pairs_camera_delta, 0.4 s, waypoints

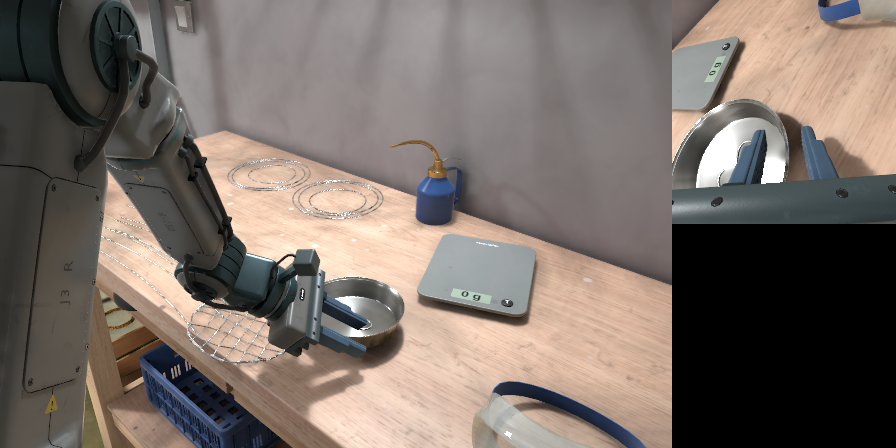R 26 150 764, 78 47 41, -6 71 -70, 34. Camera 527, -1 -89 -46

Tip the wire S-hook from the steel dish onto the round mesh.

position x=+0 y=+5 z=+5 rotation rx=-0.1 ry=-0.1 rz=-0.2
